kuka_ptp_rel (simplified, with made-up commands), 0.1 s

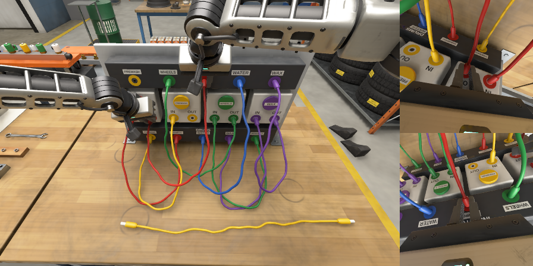R joints 100 14 -96 86 -110 78 -104, 564 -12 297, 53 -1 -85, 2 100 0, 13. L joints 98 41 -121 96 -116 39 -105, 567 167 157, 52 -19 -83, 2 98 -21, 13. Torso joints 479. Base. Head 0 46. Camera 122 0 554, 69 0 -72, 0 -100 0

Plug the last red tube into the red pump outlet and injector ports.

R: GRIP(0.4)
L: GRIP(0.1)
